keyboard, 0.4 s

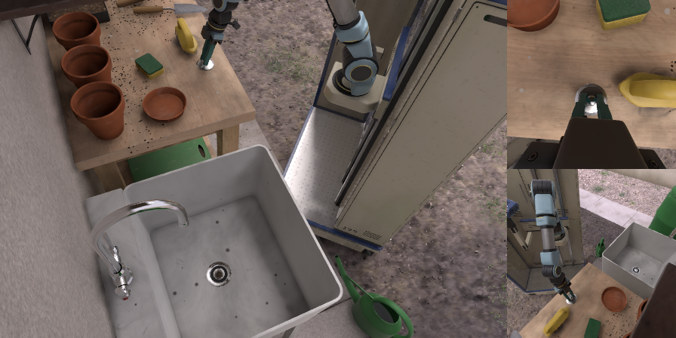R -120 1018 1112, -31 94 -14, -40 0 92, 19. Camera 1926, 5 85 53, 100 -6 0

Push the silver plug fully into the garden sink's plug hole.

> d3 r54 s26 q1 x19
